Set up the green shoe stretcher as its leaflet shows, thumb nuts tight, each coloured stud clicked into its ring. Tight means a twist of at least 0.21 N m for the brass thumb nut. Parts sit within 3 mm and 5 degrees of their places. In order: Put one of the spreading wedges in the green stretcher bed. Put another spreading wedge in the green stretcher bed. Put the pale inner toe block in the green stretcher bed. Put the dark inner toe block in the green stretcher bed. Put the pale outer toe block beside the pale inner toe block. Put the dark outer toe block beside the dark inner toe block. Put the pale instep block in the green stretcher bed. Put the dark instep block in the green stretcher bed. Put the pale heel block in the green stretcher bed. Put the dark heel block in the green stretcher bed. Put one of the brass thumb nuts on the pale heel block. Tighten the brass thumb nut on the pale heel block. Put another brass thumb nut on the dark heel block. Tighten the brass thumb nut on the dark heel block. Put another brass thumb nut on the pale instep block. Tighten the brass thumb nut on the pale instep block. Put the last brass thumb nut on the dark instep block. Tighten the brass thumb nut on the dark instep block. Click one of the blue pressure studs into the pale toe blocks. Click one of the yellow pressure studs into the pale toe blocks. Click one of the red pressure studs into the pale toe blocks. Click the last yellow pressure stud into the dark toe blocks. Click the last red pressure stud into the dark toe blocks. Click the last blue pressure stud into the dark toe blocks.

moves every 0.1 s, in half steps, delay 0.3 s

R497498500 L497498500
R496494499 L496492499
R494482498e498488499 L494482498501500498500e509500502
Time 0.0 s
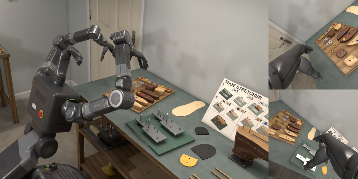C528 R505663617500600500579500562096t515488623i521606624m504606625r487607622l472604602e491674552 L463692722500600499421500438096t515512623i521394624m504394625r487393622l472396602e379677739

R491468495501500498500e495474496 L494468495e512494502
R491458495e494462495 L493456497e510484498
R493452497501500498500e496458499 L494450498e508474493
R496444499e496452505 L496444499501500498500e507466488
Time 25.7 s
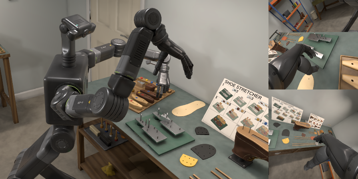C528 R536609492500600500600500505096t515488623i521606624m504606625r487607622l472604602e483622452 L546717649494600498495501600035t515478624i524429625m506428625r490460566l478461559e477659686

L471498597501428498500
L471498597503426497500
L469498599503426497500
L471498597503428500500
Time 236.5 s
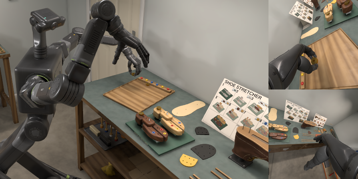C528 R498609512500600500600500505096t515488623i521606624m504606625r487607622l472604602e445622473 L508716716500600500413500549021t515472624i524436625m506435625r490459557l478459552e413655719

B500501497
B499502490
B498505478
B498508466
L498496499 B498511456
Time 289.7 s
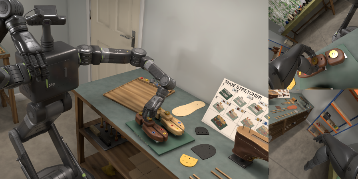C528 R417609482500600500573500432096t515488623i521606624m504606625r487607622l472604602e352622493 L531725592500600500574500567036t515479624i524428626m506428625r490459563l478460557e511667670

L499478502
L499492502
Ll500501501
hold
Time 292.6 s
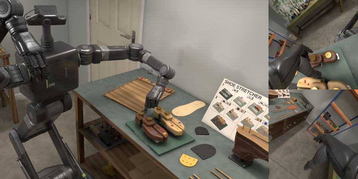C528 R417609482500600500573500432096t515488623i521606624m504606625r487607622l472604602e352622493 L533716605500600500559500581053t516500624i515406627m506456574r490459566l479461560e507664682

L520494637500438500500t500490490i500510483
L519496639500440500500t501489496i501509489e412478578
L519496639502440501500t501490499i501510497
L520496637500440500500t500497500i501510500
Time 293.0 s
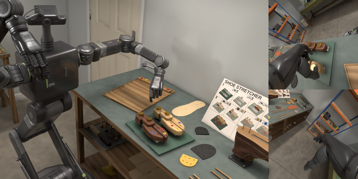C528 R417609483500600500573500432096t515488623i521606624m504606625r487607622l472604602e352622493 L537715633500600499522501598032t516485608i515419614m506456574r490459566l479461560e492659705

L522496636502440501500i501505500
L523496637500440500500t500502500i501504500
L522496636500440500500
L520496637503440500500t501497500i500502500
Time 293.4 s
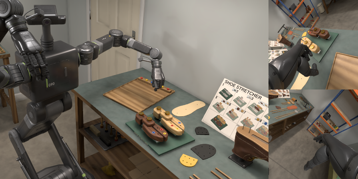C528 R417609483500600500573500432096t515488623i521606624m504606625r487607622l472604602e352622493 L541715661500600499480501598017t517476607i517431608m506456574r490459566l479461560e474655719

L522496636503440500500t500499500
L522496636503440500500t500497499i500504498m500500499r500500499l500500499
L522500636500440500500t500499500i500500499m501500500r500501500l501500500
L521506633500440500500t500498499i500502499m500500499
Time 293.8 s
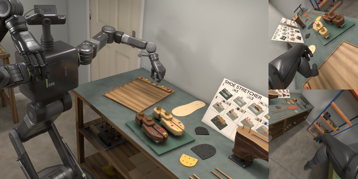C528 R417609483500600500573500432096t515488623i521606624m504606625r487607622l472604602e352622493 L546714689500600499442500582016t517476607i517433608m506456574r490459566l479461560e461651724

L521516633501440498500t501499500i500498501m500500501
L522534628503444500500
L521554617503448500500
L517574593502458501500
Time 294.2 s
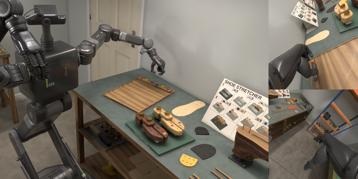C528 R417609483500600500573500432096t515488623i521606624m504606625r487607622l472604602e352622493 L550716720500600499411501546013t517473606i518435607m506457574r490460566l479461560e456650726

L513588570501468498500
L508584538501482498500
L504568514503492500500
L503538500
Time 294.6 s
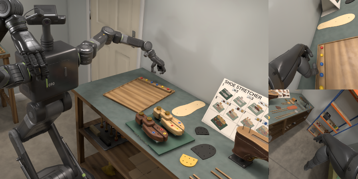C528 R417609483500600500573500432096t515488623i521606624m504606625r487607622l472604602e352622493 L553727739500600499402500520013t518473606i518433608m506457575r490460566l479461560e459653725

hold
hold
hold
hold
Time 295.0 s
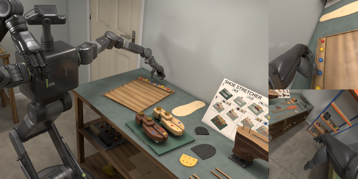C528 R417609483500600500573500432096t515488623i521606624m504606625r487607622l472604602e351622492 L554739743500600500401500514013t518473606i518433608m506457575r490460566l479461560e464661724

hold
L501498496
L502498494
hold
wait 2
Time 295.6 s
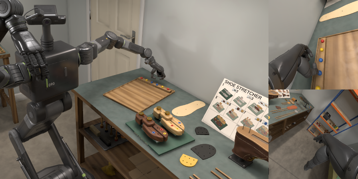C528 R417609483500600500573500432096t515488623i521606624m504606625r487607622l472604602e351622493 L554739743500600500401500514013t518473606i518433608m506457575r490460566l479461560e464661724

L500508484500498500500
L499520473500496500500
L499532476
L500536484
L502534491500498500500
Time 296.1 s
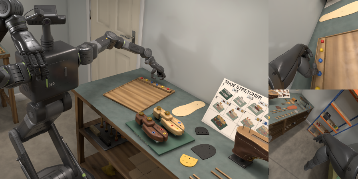C528 R417609483500600500573500432096t515488623i521606624m504606625r487607622l472604602e351622493 L554740742500600500401500513013t518473606i518433608m506457575r490460566l479461560e464661724

L501526496
L498514499
L498504499501500498500
L500498497
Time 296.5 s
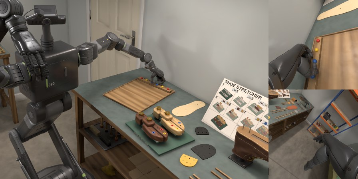C528 R417609483500600500573500432096t515488623i521606624m504606625r487607622l472604602e351622493 L554748738500600500401500512013t518473606i518433608m506457575r490460566l479461560e466664723

hold
hold
Lt499495500i500505500
L500498500
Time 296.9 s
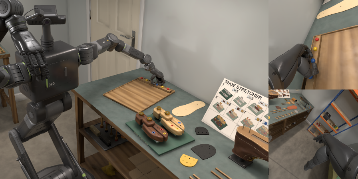C528 R417609483500600500573500432096t515488623i521606624m504606625r487607622l472604602e351622493 L554749738500600500401500511013t518473606i518433608m506457575r490460566l479461560e465664723

Lt500496500i501505500
Li501505500
Lt500503500i500505500
Lt500503500i500501500
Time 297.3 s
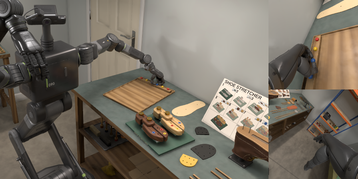C528 R417609483500600500573500432096t515488623i521606624m504606625r487607622l472604602e351622493 L554749739500600500401500511007t517469606i518437608m506457575r490460566l479461560e465664723

Lt500499499i500502498m500500499r500500499
Lt501495498i501504497m500500497r500500497l500500498
Lt501492497i501507496
Li501506497m500500497r500500497l501500497
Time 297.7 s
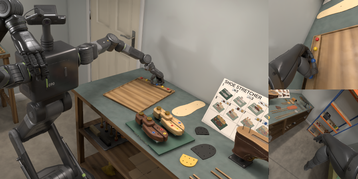C528 R417609483500600500573500432096t515488623i521606624m504606625r487607622l472604602e351622493 L554749739500600500401500511007t517471606i518440608m506457574r490460566l479461560e465664723

L500496497t500496499i501506498m500500497r500500497l501499497
L500494497t500498499i501504498m500500497r500500497
L500490497m500500497r500500497l500500498
L500486497m500500497r500499498l500499498
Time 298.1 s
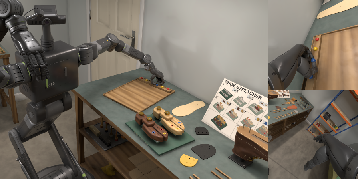C528 R417609483500600500573500432096t515488623i521606624m504606625r487607622l472604602e351622493 L554749739500600500401500511005t518468606i518440608m506456571r490460563l479461557e465664723

L501470496t499499498
L501448493
L502422481500504500500m500499499r500499499
L505402463500510500500
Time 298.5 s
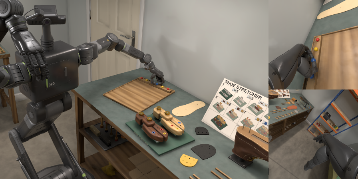C528 R417609483500600500573500432096t515488623i521606624m504606625r487607622l472604602e351622493 L554747739500600500401500511005t518468607i518440608m506456567r490460560l479460554e465663723

L509404435500518500500t500498499
L514420403500524500500t500497499i501505498m500500499r499499499l500500499
L518446379500530500500t500496498i501506497m500500498r499499498l500499499
L520472367499532502500l500499498e526480487
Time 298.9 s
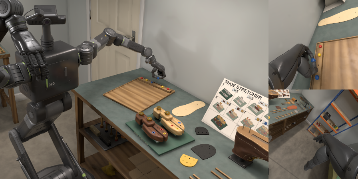C528 R417609483500600500573500432096t515488623i521606624m504606625r487607622l472604602e351622492 L555729732501600500402501518006t518469606i518440608m506456566r490459559l479460553e461653725

L521490363499534502500t499498498i500505498r500499498
L519496361500536500500i500504498r500499500l501500500
L521498360500536500500m500500501r500500501l500500501
L519498361500534500500t500499499l500501501
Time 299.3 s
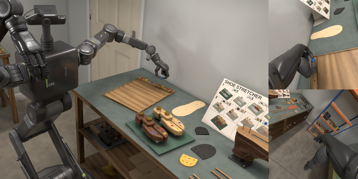C528 R417609483500600500573500432096t515488623i521606624m504606625r487607622l472604602e352622493 L559722707500600500408500538005t518468607i518440608m507456564r490458557l478458552e465648723

L519498361500534500500m500500502
L519498361500534500500
L519498361500536500500
L521498360498536499500
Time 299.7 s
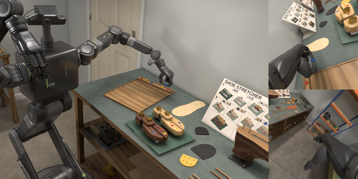C528 R417609483500600500573500432096t515488623i521606624m504606625r487607622l472604602e352622493 L563722683500600500418500557005t517468606i518440608m506456565r490458558l478459553e472650719

L521496363498534499500
L519496361500534500500
L520496364500534500500
L520498364500534500500
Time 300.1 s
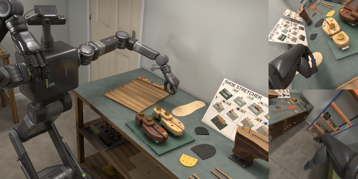C528 R417609483500600500573500432096t515488623i521606624m504606625r487607622l472604602e352622493 L567723652500600500436500577006t518468606i518440608m506456566r490458558l478459553e488657709

L519498361498534499500e567530408
L519496361498534499500i501505498l501500501
L519498369500534497500t500497498m500500499l501500500
L517504377501532498500i501506497m500500498r500499499l500499499
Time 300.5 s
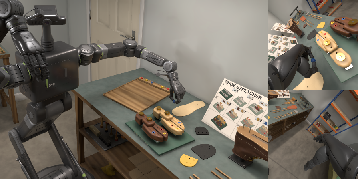C528 R417609483500600500573500432096t515488623i521606624m504606625r487607622l472604602e352622493 L571722629500600500454500589006t518468606i518440608m506456566r490458558l478459553e498663698

L512516402501526498500t499496498i501507497
L506532435500516500500t500495497i502508496m500500498r500499498
L501536470l500500499
L499520492500502500500i501507496
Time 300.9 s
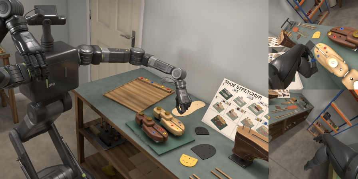C528 R417609482500600500573500432096t515488623i521606624m504606625r487607622l472604602e352622493 L575723603500600500475500597005t518468607i518440608m507456565r490458558l478459552e509668676

Lt500498498i500505497
Lt499499499i500504498m500500501r500500501l501500501
Lm500500502r500501501
Lr500501502
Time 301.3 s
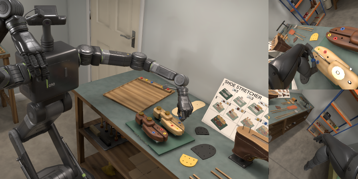C528 R417609483500600500573500432096t515488623i521606624m504606625r487607622l472604602e352622493 L576729597500600500480500598005t518468607i518440608m507456563r490457556l478459551e512672666

Ll500501501
hold
L496496505
hold
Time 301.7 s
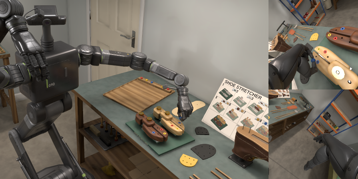C528 R417609482500600500573500432096t515488623i521606624m504606625r487607622l472604602e352622493 L576729597500600500480500598005t517468607i518440608m507456565r490458558l478459552e512672666

hold
hold
L496506499
L493514499
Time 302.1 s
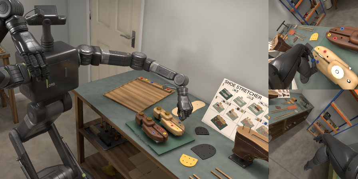C528 R417609482500600500573500432096t515488623i521606624m504606625r487607622l472604602e352622493 L575729597500600500480500598005t517468607i518440608m507456565r490458558l478460553e512672667

L493516499
L497512500
L498508499
L498506499
L498504499
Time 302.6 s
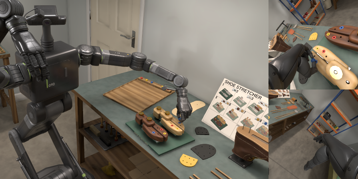C528 R417609482500600500573500432096t515488623i521606624m504606625r487607622l472604602e352622493 L575731597500600500480500598005t517468607i518440608m507456565r490458558l478460553e512673667

L498504499
hold
hold
hold
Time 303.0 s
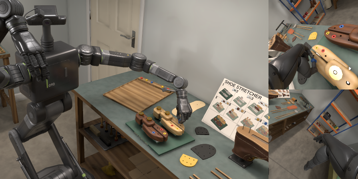C528 R417609482500600500573500432096t515488623i521606624m504606625r487607622l472604602e352622493 L575733597500600500480500598005t517468607i518440608m507456565r490458558l478460553e512674666

L499500502t500497498i501505497m500500501r500500501l501500501
L497502503t501494496i502508495
L496504502t501491495i502511494m500500499r500500499l501499499
L497504500r500499498
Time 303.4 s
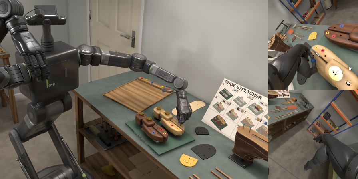C528 R417609482500600500573500432096t515488623i521606624m504606625r487607622l472604602e352622493 L575734597500600500480500598005t517468607i518440608m507456565r490458558l478460553e512674666

L497506500t500490495i502512494m500500498
L497508500t501490495r500499498l500499499
L497512500m500499499
L497522500t501487493i503515492l500500499
